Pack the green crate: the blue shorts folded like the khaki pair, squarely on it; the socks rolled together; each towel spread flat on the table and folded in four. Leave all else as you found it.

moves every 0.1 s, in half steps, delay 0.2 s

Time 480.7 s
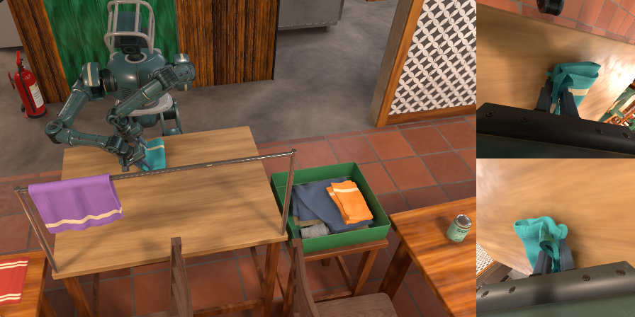C544 R405857603547585524416551481013e310818617 L399856634552585497584449519014e430768647

R508470501499500508500 L510466500501498509500e547498494
R514460502497500509500 L514458502501498509500e552488501
R518454502496500508500 L518452502500498510500
R522454504497500507500 L522454504499500508500
R526454506499500508500 L525456504499500508500
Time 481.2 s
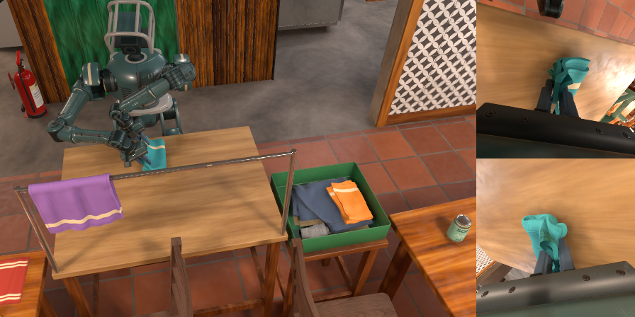C544 R408849604541588522413545480012e315812615 L401848634546589498587455519013e441765648

R529456507499500508500 L529458507500500507500
R531458505499500508500 L529458507500500507500
R531460505497500507500 L531460505497500507500
R526458506497500507500 L528458505497498507500
R522456504497500507500 L525456504499498506500
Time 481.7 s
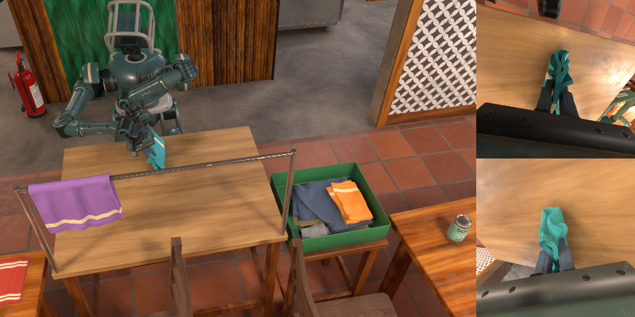C544 R415838605535591521410539480012e326804613 L409837636540591497590461520013e454758653

R519454503499500506500e532462500 L519454503501500504500e529468531
R517454503499500506500 L517454503499500506500e523466533
R511460502 L511460502
R507470503500500503500 L507470503500500503500
R503484500 L503484500
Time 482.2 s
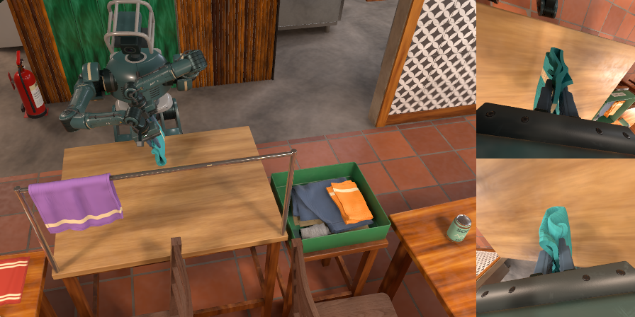C544 R420826606530593520408534479012e333796613 L414825637536593496592465521013e462751660

hold
hold
hold
hold
hold
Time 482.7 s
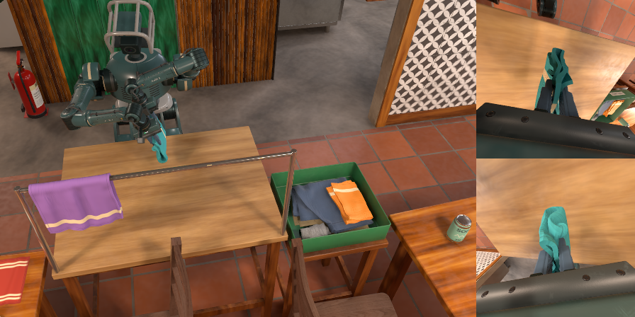C544 R421824607530593520408534479012e334795613 L414823637536593496592466520013e463751661

hold
hold
hold
hold
hold
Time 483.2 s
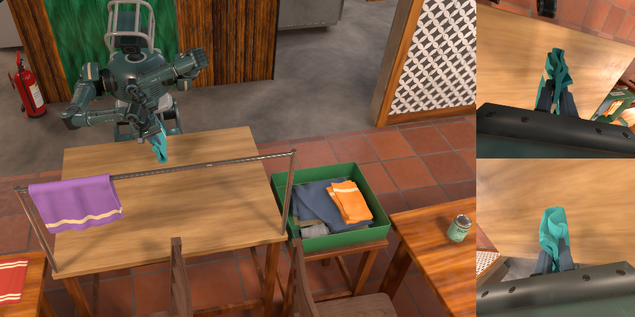C544 R421824606530593520408534479012e334795613 L414823637536593496592466520013e463751661

B500501500
B499504500
B498509500
L500500500500500503500 B496514500
B495519500
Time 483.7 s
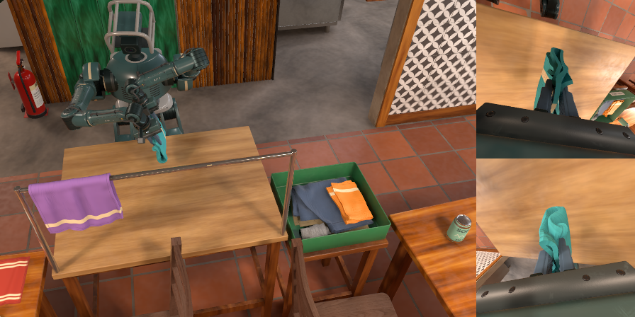C544 R422824607530593520408534479012e336795614 L415823638536593496592465520013e464751661

B494523500
B494528501
B493531501
B492534500
B491536500
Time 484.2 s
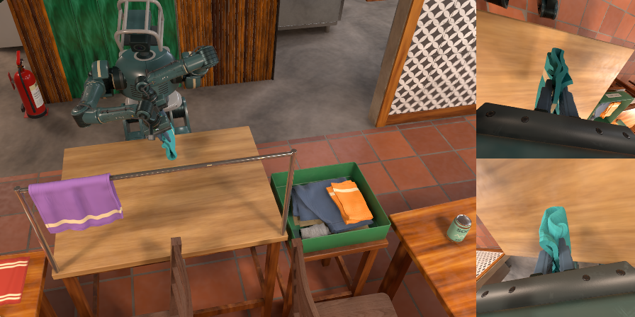C544 R434824613530593520408534479012e348795619 L427823644535594496592466520013e476751667

B491537500
B491538501
B491539501
B490539501
B490537500
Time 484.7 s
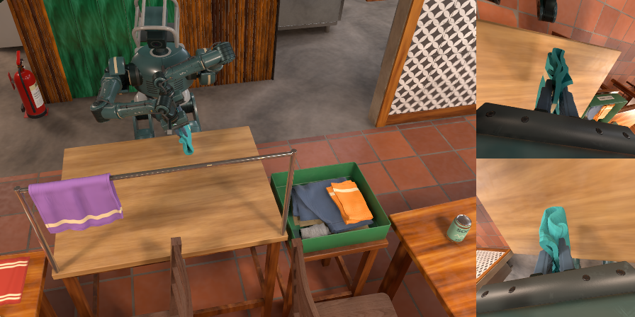C544 R452824622530593520408534479012e366795628 L445823653535594496592466521013e494751676

B491535500
B492533500
B493531500
B494527500
B495523501
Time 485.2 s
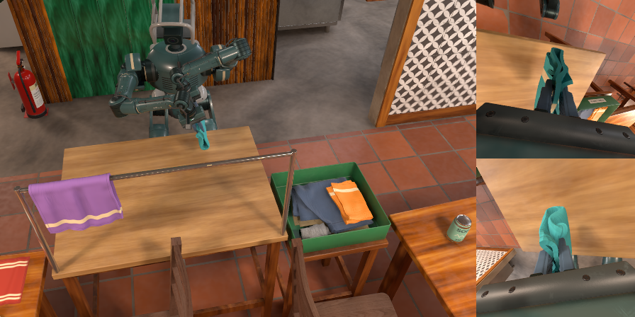C544 R469824631530593520408534479012e383795637 L462823661535594496592466521013e511751685

B495518501
B496514500
B498509500
hold
B500502500
